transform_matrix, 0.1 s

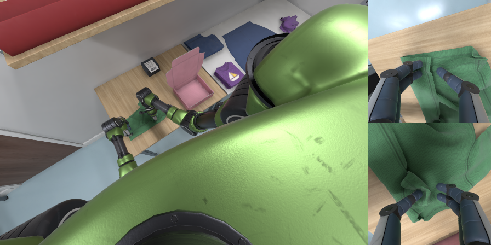R 500 -43 833, 19 -5 -98, 95 -25 19, 27, tips 0 -23 146, 12 22 147, -12 21 147. L 486 177 828, -18 3 -98, 94 -29 -18, 27, tips 0 23 145, 12 -22 147, -12 -22 147. Base. Camera 77 -29 1709, 26 -18 -95, -56 -83 0
right matrix: 0.257 0.948 0.186 0.500 0.966 -0.252 -0.051 -0.043 -0.001 0.193 -0.981 0.833; gripper: 0.027; thumb: 0.000 -0.023 0.146; index: 0.012 0.022 0.147; middle: -0.012 0.021 0.147
left matrix: 0.287 0.940 -0.183 0.486 0.958 -0.286 0.032 0.177 -0.023 -0.184 -0.983 0.828; gripper: 0.027; thumb: 0.000 0.023 0.145; index: 0.012 -0.022 0.147; middle: -0.012 -0.022 0.147
base: 0.000 0.000 0.000

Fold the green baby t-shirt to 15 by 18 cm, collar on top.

right matrix: 0.257 0.948 0.187 0.507 0.966 -0.252 -0.051 -0.043 -0.001 0.194 -0.981 0.832; gripper: 0.026; thumb: 0.000 -0.022 0.146; index: 0.012 0.021 0.147
left matrix: 0.288 0.949 -0.126 0.491 0.957 -0.288 0.024 0.177 -0.014 -0.128 -0.992 0.828; gripper: 0.026; thumb: 0.000 0.022 0.145; index: 0.012 -0.021 0.147
